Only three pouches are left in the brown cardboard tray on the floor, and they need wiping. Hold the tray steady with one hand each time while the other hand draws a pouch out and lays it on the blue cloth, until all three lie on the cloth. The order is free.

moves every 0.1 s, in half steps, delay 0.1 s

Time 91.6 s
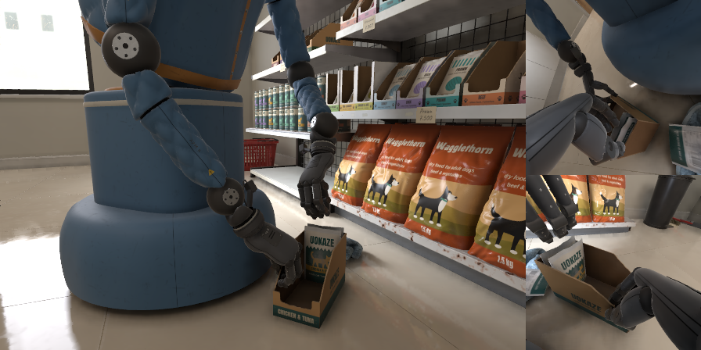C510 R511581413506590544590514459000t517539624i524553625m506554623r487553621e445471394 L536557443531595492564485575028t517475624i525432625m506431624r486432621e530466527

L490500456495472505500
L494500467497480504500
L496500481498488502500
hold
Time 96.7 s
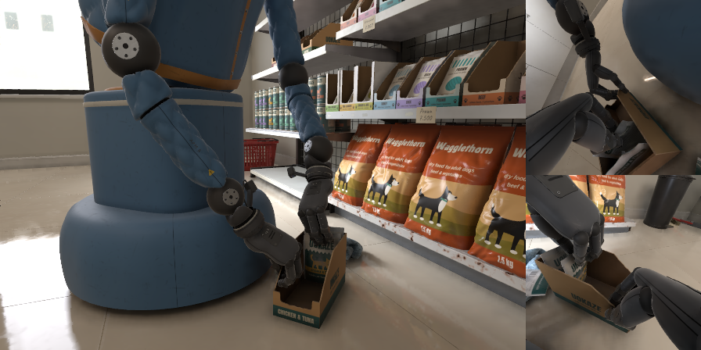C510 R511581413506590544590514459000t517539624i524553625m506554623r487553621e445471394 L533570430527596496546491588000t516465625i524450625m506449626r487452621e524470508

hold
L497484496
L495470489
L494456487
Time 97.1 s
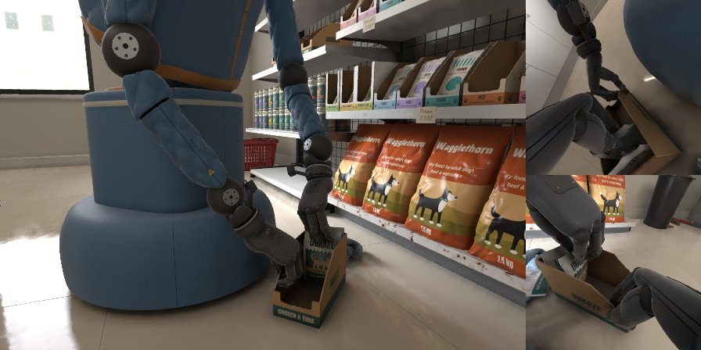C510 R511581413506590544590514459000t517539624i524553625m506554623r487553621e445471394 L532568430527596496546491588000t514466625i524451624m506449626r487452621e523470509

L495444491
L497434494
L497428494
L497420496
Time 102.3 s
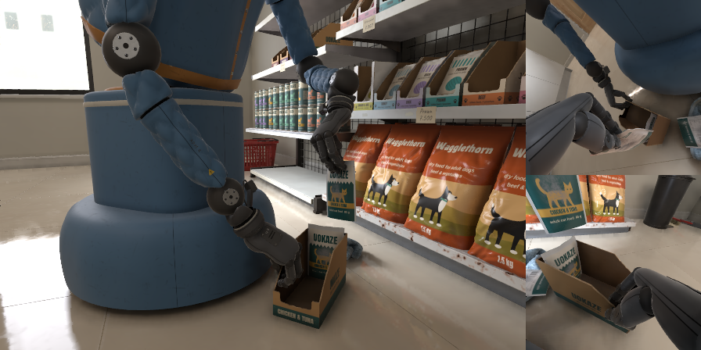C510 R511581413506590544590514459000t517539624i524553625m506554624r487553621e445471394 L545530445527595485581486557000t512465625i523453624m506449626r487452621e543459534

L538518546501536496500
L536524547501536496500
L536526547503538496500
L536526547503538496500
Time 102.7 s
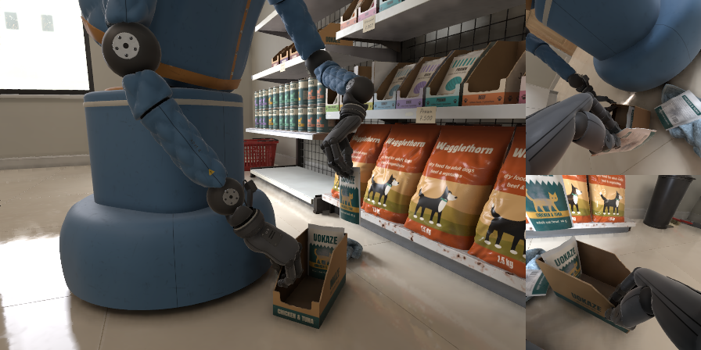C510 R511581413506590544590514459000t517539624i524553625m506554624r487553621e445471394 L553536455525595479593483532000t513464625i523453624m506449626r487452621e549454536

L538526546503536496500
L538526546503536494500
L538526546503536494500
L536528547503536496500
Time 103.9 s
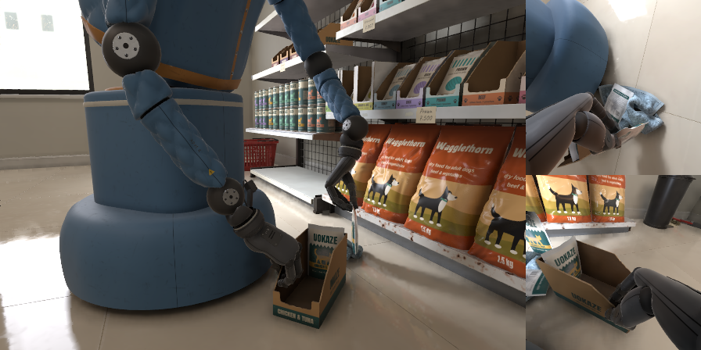C510 R511581413506590544590514459000t517539624i524553625m506554624r487553621e445471394 L560564473543584467586450486000t513464625i524452624m506449626r487452621e544458535

L461518507495498463500
L463516505493500463500
L465518505493500461500
L467524506495500461500
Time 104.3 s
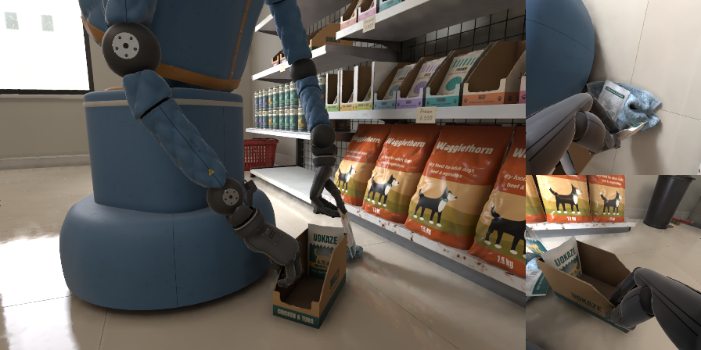C510 R511581413506590544590514459000t517539624i524553625m506554624r487553621e445471394 L553568474565567464569428489000t512464625i523453624m506449626r487452621e530462538

L469530506495500463500
L471530506494500467500
L475530505496500471500
L477530505497500477500
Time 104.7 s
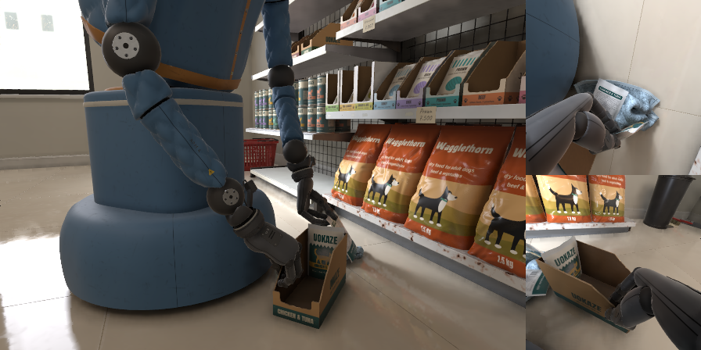C510 R511581413506590544590514459000t517539624i524553625m506554624r487553621e445471394 L547573475577550461551415492000t512464625i523453624m506449625r487452621e516467535

L477528505500500488500
L483522504
L494510501
hold
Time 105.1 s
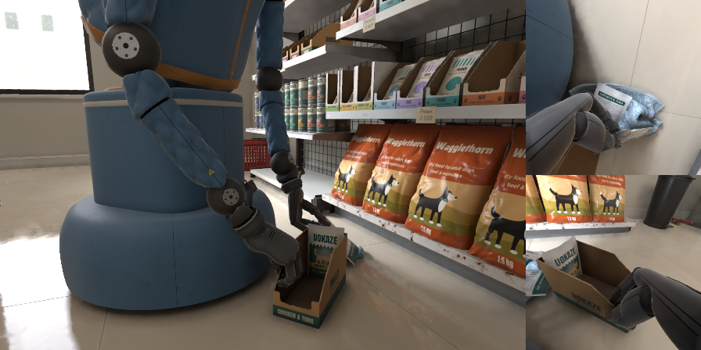C510 R511581413506590544590514459000t517539624i524553625m506554624r487553621e445471394 L543579476581544461545411493000t513464625i524452624m506449626r487452621e505469527

hold
hold
hold
hold
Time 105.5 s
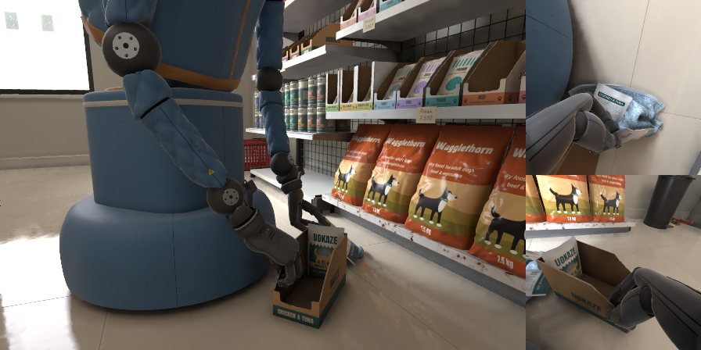C510 R511581413506590544590514459000t517539624i524553625m506554624r487553621e445471394 L543579476581544461545411493000t514464625i524452624m506449626r487452621e505469526

hold
hold
hold
Lt503481494i499508497m500506497
Lt503490496i500499499m500499498r499493501
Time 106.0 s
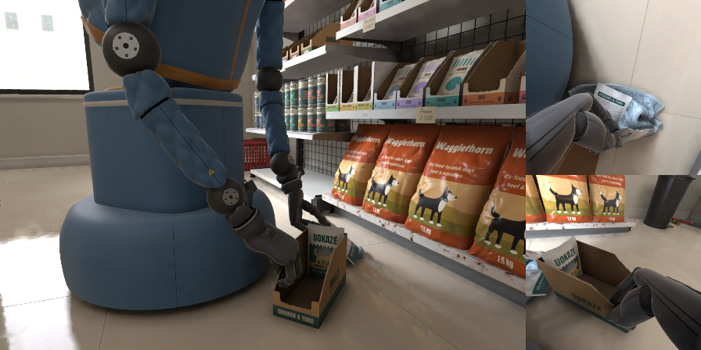C510 R511581413506590544590514459000t517539624i524553625m506554624r487553621e445471394 L544579476581544461545411493000t515464625i524452624m506449626r487452621e505469526

Lt504503498i501486502m500488499r499486501
Lt505511499i502478502m500484500r498482501
Lt504514500i502480501m500486500r499487499
Li501487499r499491499
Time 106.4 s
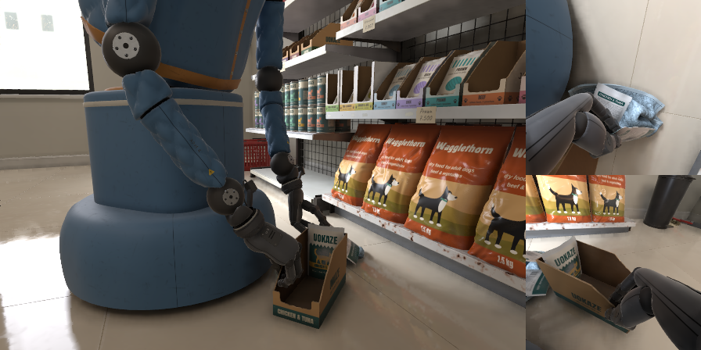C510 R511581413506590544590514459000t517539624i524553625m506554624r487553621e445471394 L544579476581544461545411493016t517469623i525438626m506436626r486437622e505469526

Lt500504500i500496499
hold
hold
hold
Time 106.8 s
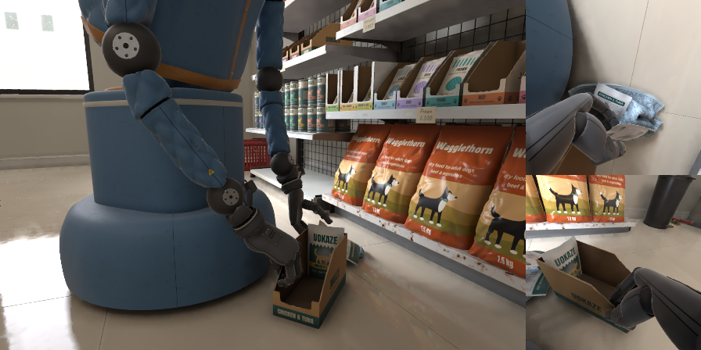C510 R511581413506590544590514459000t517539624i524553625m506554624r487553621e445471394 L544579476581544461545411493028t517476623i526431625m506431625r485431621e505469526

hold
L500496500
L498496502500500502500
L491496505501500510500
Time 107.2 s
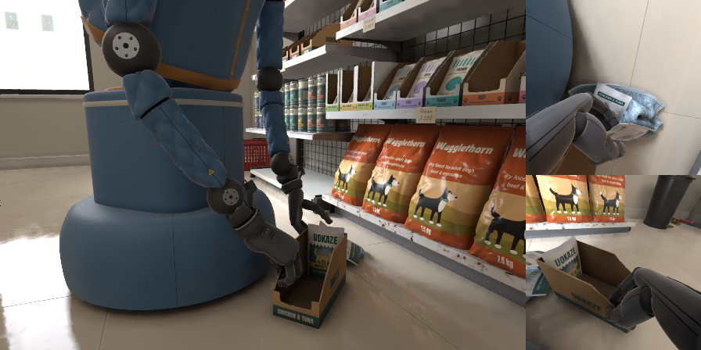C510 R511581413506590544590514459000t517539624i524553625m506554624r487553621e445471394 L544579476581544461545411493028t517476623i526431625m506431625r485431621e506469527

L485494506502500516500
L479492509503500523500
Ri499489496m500498500r500498499 L474490511504500529500
L476486511506498533500
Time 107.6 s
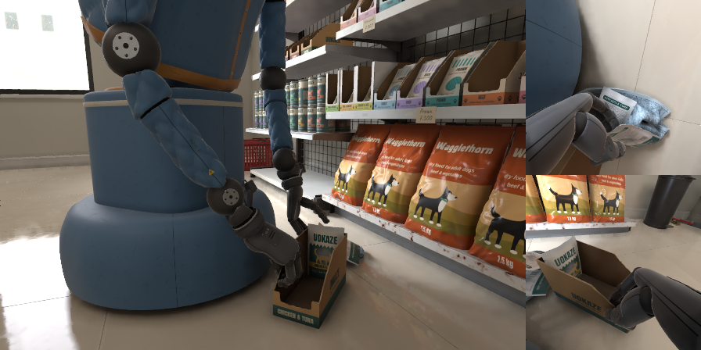C510 R511581413506590544590514459000t517539624i524553625m506554624r487553621e445471394 L540578477575553462555417492028t517476623i526431625m506431625r485431621e510468532

L481476509506496533500
L487460506504492533500
L494448501501486534500e552478531
L501444496501482534500
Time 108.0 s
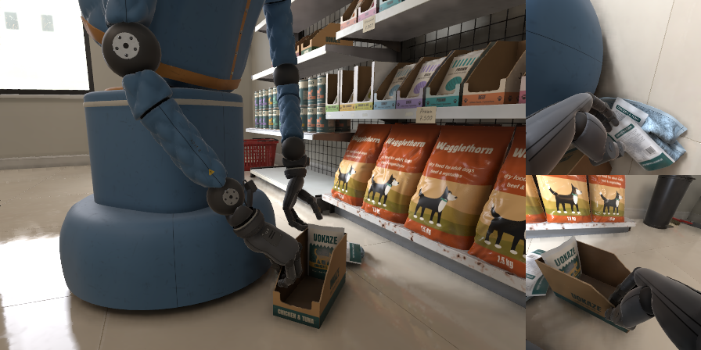C510 R511581413506590544590514459000t517539624i524553626m506554624r487553621e445471394 L535573479559574467576435492028t517476623i526431625m506431625r485431621e524463541

L504446486500480530500
L508456473497474524500
L509468461496470518500
L513474451494468513500
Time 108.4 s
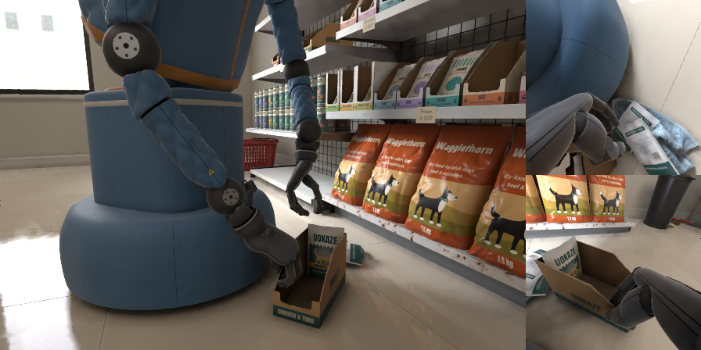C510 R511581413506590544590514459000t517539624i524553626m506554624r487553621e445471394 L536563476548585476588453507028t517476623i526431625m506431625r485431621e531461542

L511476449492466513500
L511478449492466511500
L511478449492466511500
L511478449492466511500
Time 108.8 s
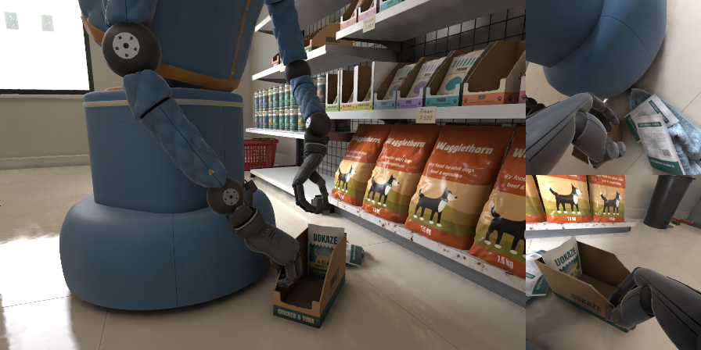C510 R511581413506590544590514459000t517539624i524553626m506554624r487553621e445471394 L538558465545588483587462531028t517476623i526431625m506431625r485431621e530463538

L508480453492466511500
L504488454492466511500
L498494455492468511500
L496498457492468513500
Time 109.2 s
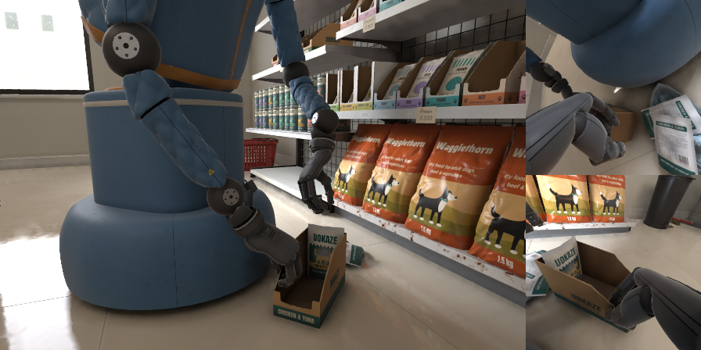C510 R511581413506590544590514459000t517539624i524553625m506554624r487553621e445471394 L540556456541591488580471552028t517476623i526431625m506431625r485431621e528465534

L493500461492466513500
L493502459492466511500
L491502460492468511500
Rt503516494m500497498r500498499 L491502460492468511500
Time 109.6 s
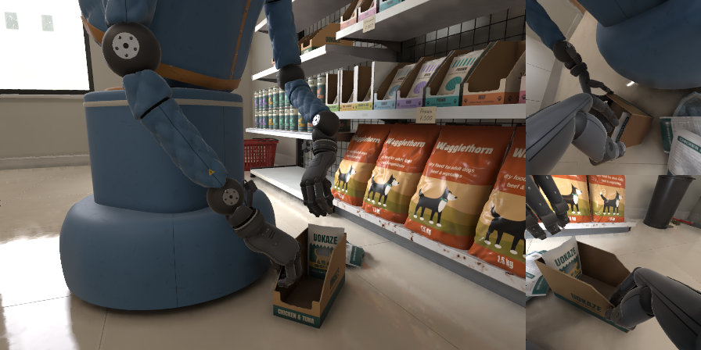C510 R511581413506590544590514459000t517539624i524553625m506554624r487553621e445471394 L538556447534594493566482573028t517476623i526431625m506431625r485431621e523467529

L493502463495468509500
L494500471495474507500
L497498479495484505500
L497500492497492504500
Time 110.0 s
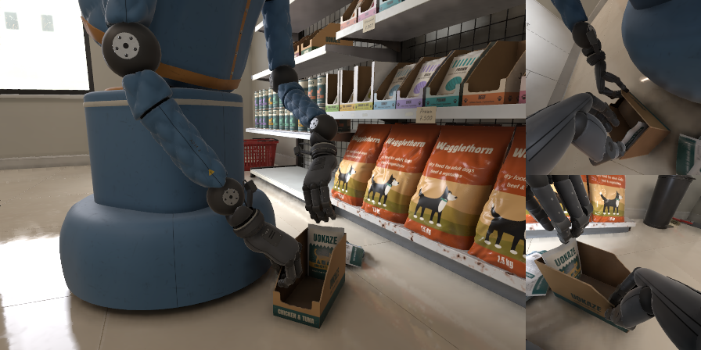C510 R511581413506590544590514459000t517539624i524553625m506554624r487553621e445471394 L537557439528596495549490587028t517476623i526431625m506431625r485431621e517470523

hold
hold
hold
L500496500
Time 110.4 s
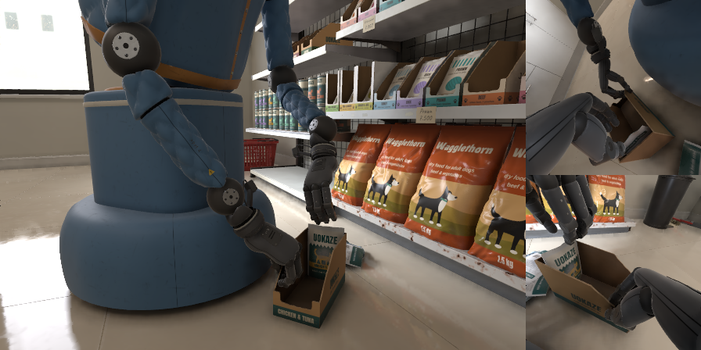C510 R511581413506590544590514459000t517539624i524553625m506554624r487553621e445471394 L536558438526596496546492588028t517476623i526431625m506431625r485431621e516470522

hold
hold
hold
hold
hold
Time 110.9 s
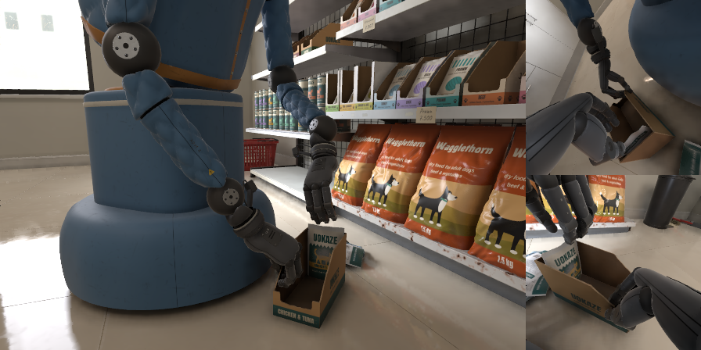C510 R511581413506590544590514459000t517539624i524553625m506554624r487553621e445471394 L536557438526596495546492588028t517476623i526431625m506431625r485431621e516470522

hold
hold
hold
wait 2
L499520496
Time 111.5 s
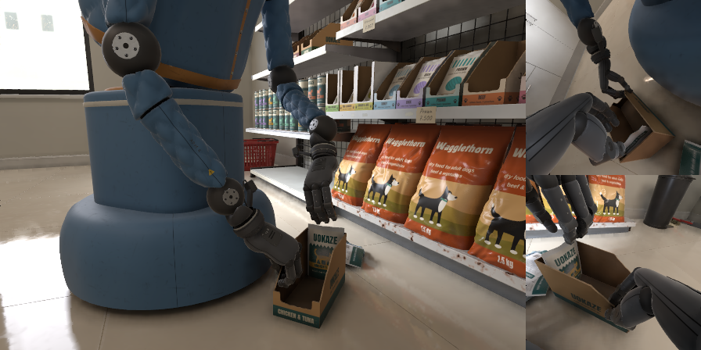C510 R511581413506590544590514459000t517539624i524553625m506554624r487553621e445471394 L536557438526596495546491588028t517476623i526431625m506431625r485431621e516470522

L497540494
L495536491
L493522491
L492514487
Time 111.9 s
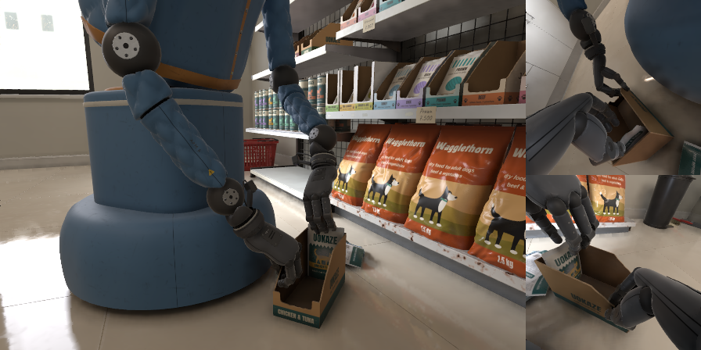C510 R511581413506590544590514459000t517539624i524553625m506554624r487553621e445471394 L536564436526596495546491588028t517476623i526431625m506431625r485431621e517470517

L492514485
L492516487
L495520493
L498512498
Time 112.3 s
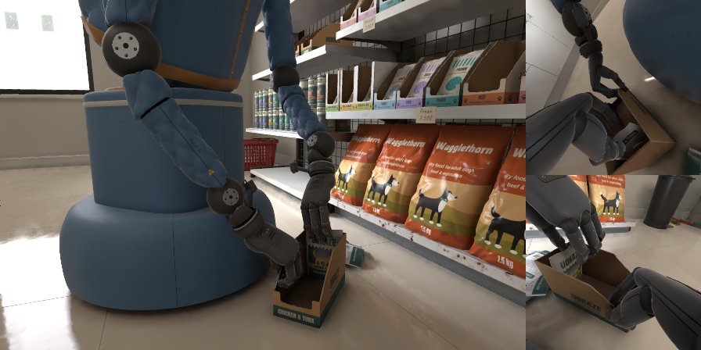C510 R511581413506590544590514459000t517539624i524553625m506554624r487553621e445471394 L534569433526596496546491588028t517476623i526431625m506431625r485431621e518471510

hold
hold
hold
Lt500498500i500502500m500503500r500502500
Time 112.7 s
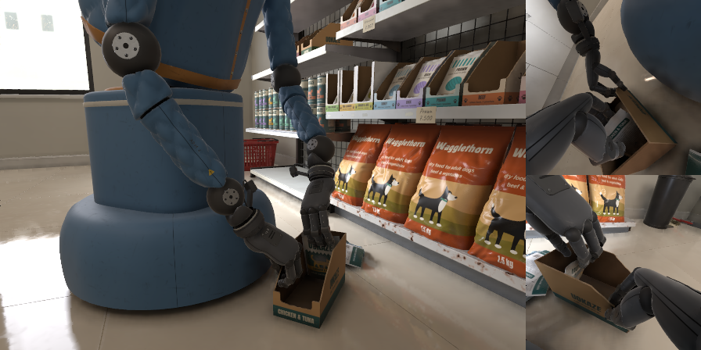C510 R511581413506590544590514459000t517539624i524553625m506554624r487553621e445471394 L534570433527596495546492588028t517476623i526431625m506431625r485431621e518471510

Lt500495500i500505500m500506500r500505500
hold
Lt500496500i499505500m500506499r500505500
Lt500496500i499505500m500506499r500505500
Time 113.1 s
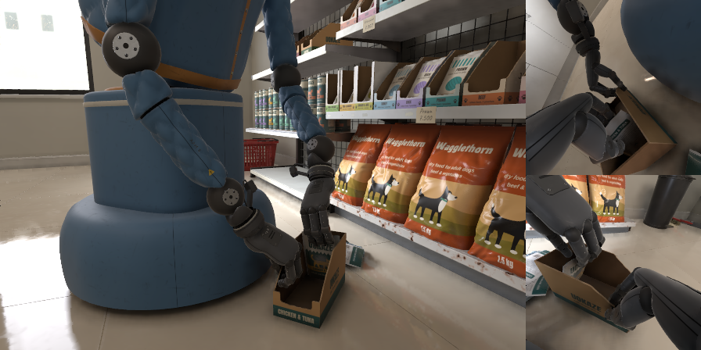C510 R511581413506590544590514459000t517539624i524553625m506554624r487553621e445471394 L534570433526596495546491588020t517472623i525435625m506436625r486435621e518471510

Li499505500m500506500r500505500
Lt500496500i499506500m500505500r500505500
Lt500496500i499506500m500505500r500505500
Lt500496500i499506500m500505500r500505500
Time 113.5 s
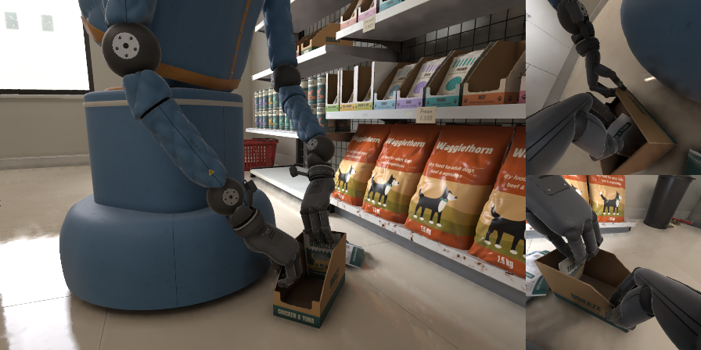C510 R511581413506590544590514459000t517539624i524553625m506554624r487553621e445471394 L534570433526596495546491588010t517468623i525441625m506443625r486440621e518471510

Lt500496500i499506500m500505500r500505500
Lt500496500i499506499m500505500r500505500
Lt500495500i499507499m500506500r500505500
Lt500494500r500506500
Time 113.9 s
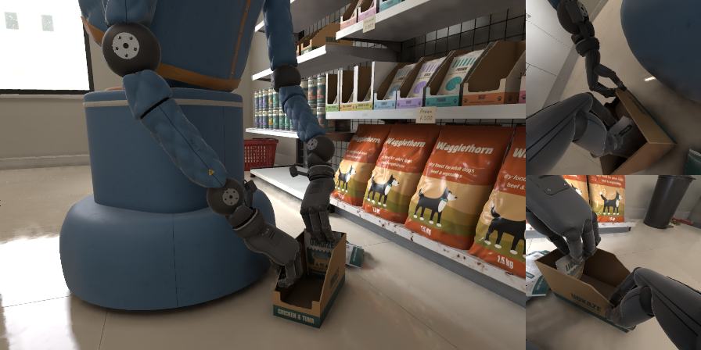C510 R511581413506590544590514459000t517539624i524553625m506554624r487553621e445471394 L534570433526596495546491588000t517465624i524448625m506448625r487447621e518471510

Lt500496499i500502500m500502499
Lt500489497i500506498m500504497
Lt501484495i499509497m500506497
Lt501481494i499510496m500508497
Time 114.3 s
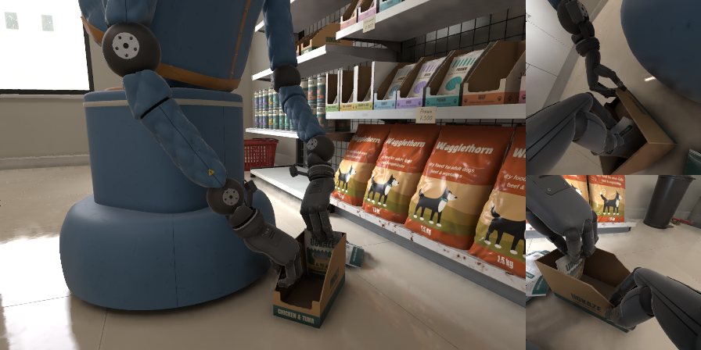C510 R511581413506590544590514459000t517539624i524553625m506554624r487553621e445471394 L534570433526596495546491588000t517465625i524449625m506449626r487452621e518471510

hold
hold
hold
hold
hold
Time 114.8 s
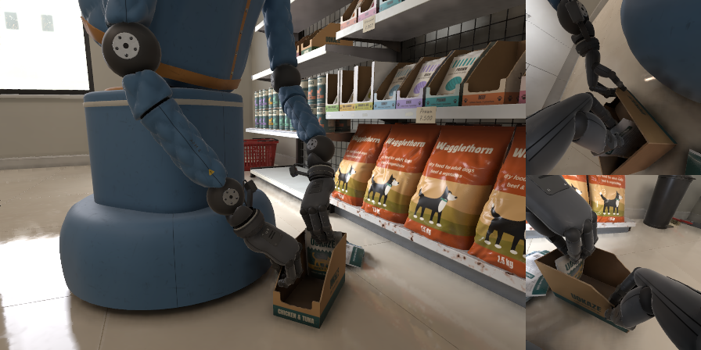C510 R511581413506590544590514459000t517539624i524553625m506554624r487553621e445471394 L534570433526596495546491588000t518466625i524450625m506450626r487452621e518471510

hold
hold
L498484498
L497470496
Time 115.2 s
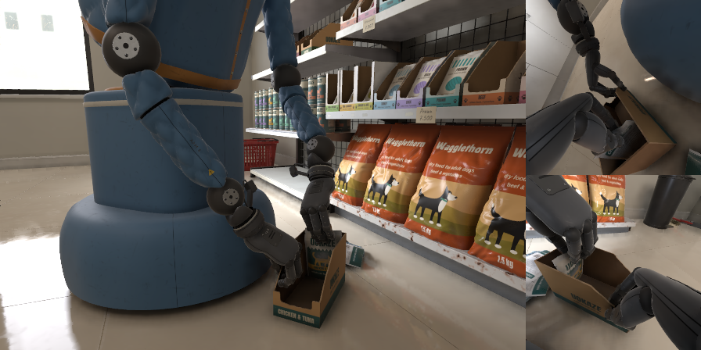C510 R511581413506590544590514459000t517539624i524553625m506554624r487553621e445471394 L534570433526596496546491588000t519465625i524449625m506450626r487452621e518471511

L497454494e479502519
L497442494
L497434496
L498428498
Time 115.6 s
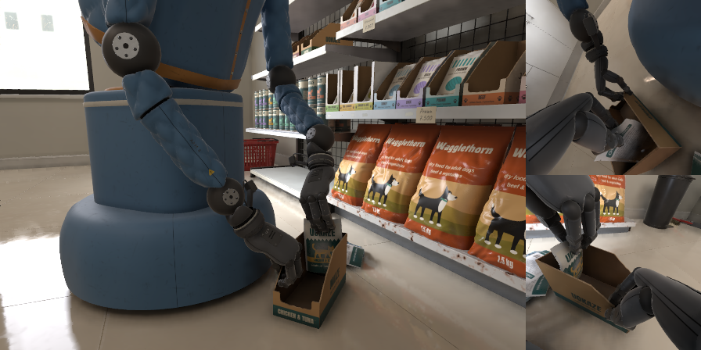C510 R511581413506590544590514459000t517539624i524553625m506554624r487553621e445471394 L533560432526596495546492588000t518465625i524449625m506450626r487452621e513471517

L500422498
L500414498
L500412500
Rt502516495r500499500 L498414500
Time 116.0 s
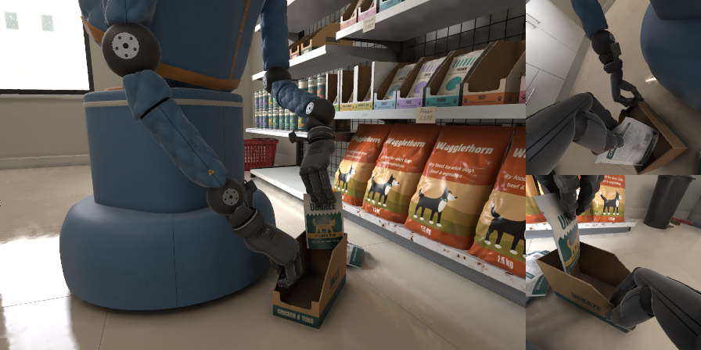C510 R511581413506590544590514459000t517539624i524553626m506554624r487553621e445471394 L533542432526596495546492588000t518465625i524449625m506450626r487452621e511470523

L498430500
L500448500
L500472500
L500490500
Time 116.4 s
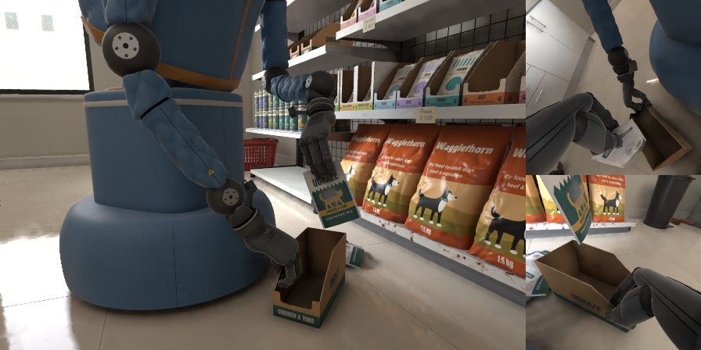C510 R511581413506590544590514459000t517539624i524553625m506554624r487554621e445471394 L533530432526596495546492588000t516465625i524450625m506451626r487452621e511470525

hold
hold
hold
hold
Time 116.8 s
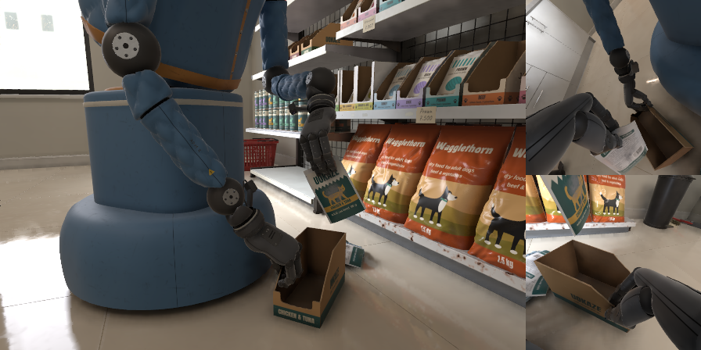C510 R511581413506590544590514459000t517539624i524553625m506554624r487554621e445471394 L533529432526596495546492588000t515465625i524450625m506451626r487452621e511470525

hold
hold
Li499510496
hold
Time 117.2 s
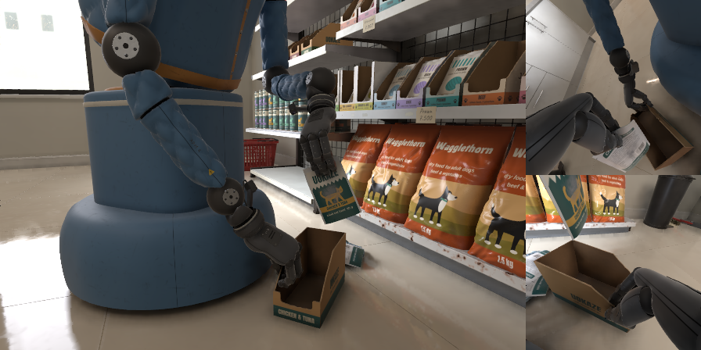C510 R511581413506590544590514459000t517539624i524553625m506554624r487554621e445471394 L533529432526596495546492588000t517464625i524449625m506450626r487452621e511470525

hold
hold
hold
hold
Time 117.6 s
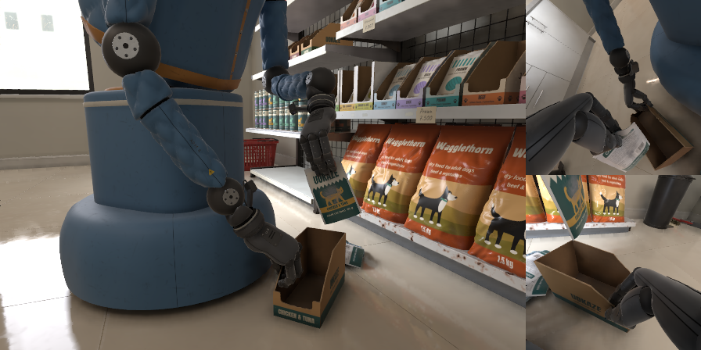C510 R511581413506590544590514459000t517539624i524553625m506554624r487554621e445471394 L533529431526596495546492588000t515465625i524450625m506450626r487452621e511470525

hold
hold
hold
hold
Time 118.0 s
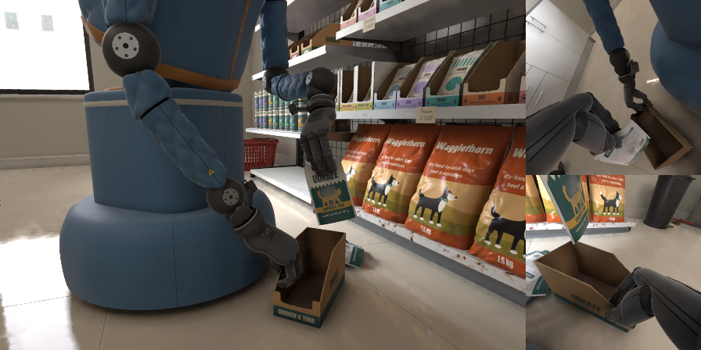C510 R511581413506590544590514459000t517539624i524553625m506554624r487554621e445471394 L533529431526596495546492588000t514465625i524451624m506450626r487452621e511470525

hold
hold
Rt502516494r500497499
hold
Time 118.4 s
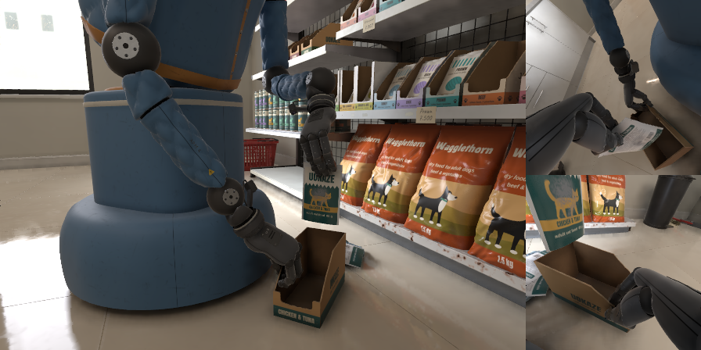C510 R511581413506590544590514459000t517539624i524553625m506554624r487554621e445471394 L533529431526596495546492588000t519463625i524448625m506447628r487452621e511470525

hold
hold
hold
hold
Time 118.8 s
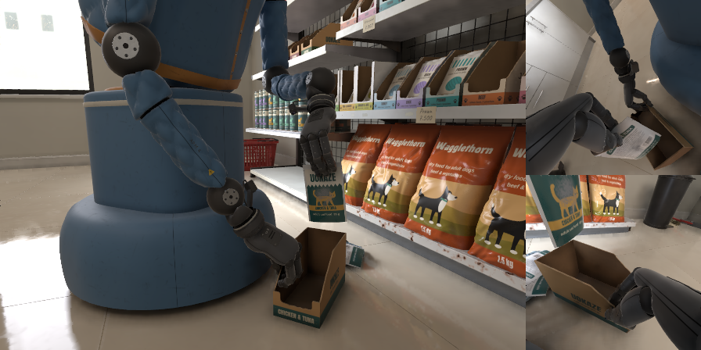C510 R511581413506590544590514459000t517539624i524553625m506554624r487553621e445471394 L533529431526596495546492588000t517463624i524448625m506447628r487452621e511470525

hold
hold
hold
hold
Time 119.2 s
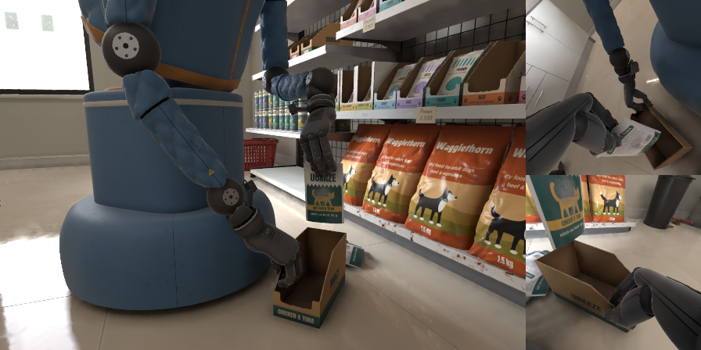C510 R511581413506590544590514459000t517539624i524553625m506554624r487553621e445471394 L533529432526596495546492588000t515463624i524448625m506446628r487452621e511470525

hold
hold
hold
hold
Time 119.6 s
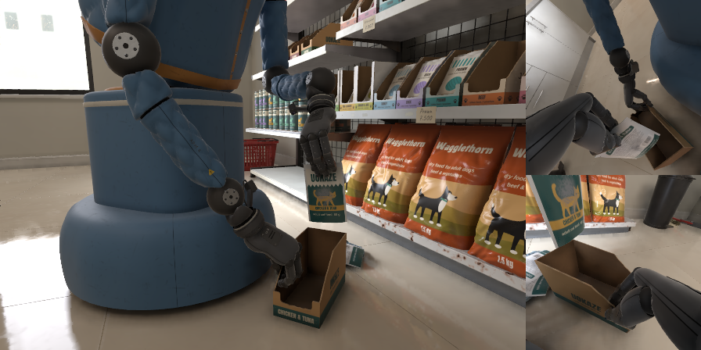C510 R511581413506590544590514459000t517539624i524553625m506554624r487553621e445471394 L533529432526596495546492588000t514463624i524448625m506446628r487452621e511470525

Lm500511494
hold
hold
L500496502500502498500
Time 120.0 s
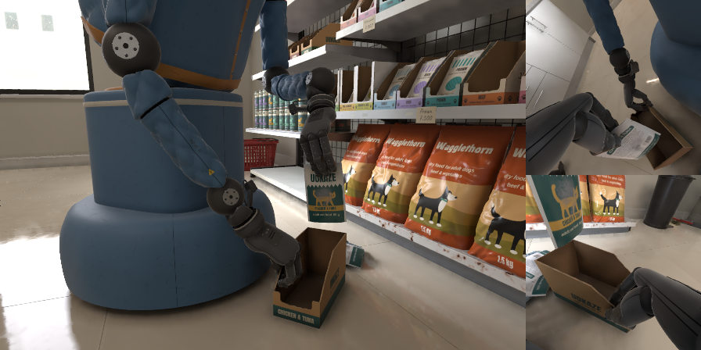C510 R511581413506590544590514459000t517539624i524553626m506554624r487553621e445471394 L533529432526596495546492588000t514463624i524448625m506447627r487452621e511470525

L508498513500510498500e513498508
L519498527500520498500
L527498540503528496500
L530500548503534496500
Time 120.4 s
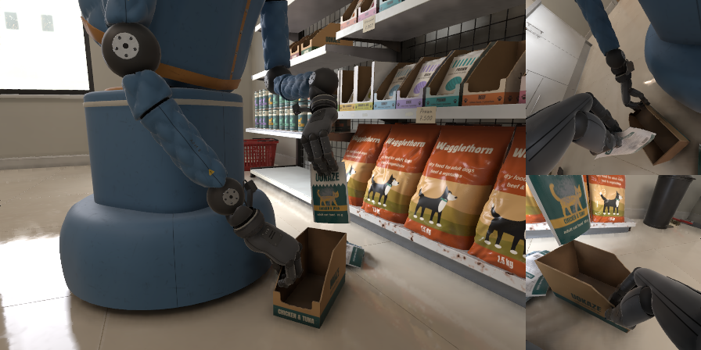C510 R511581413506590544590514459000t517539624i524553625m506554624r487553621e445471394 L535529434527596494553491585000t515464625i524450625m506448627r487452621e515469528

L531500553503538496500
L533500553501538496500
L535502551501538496500
L535506551503538496500
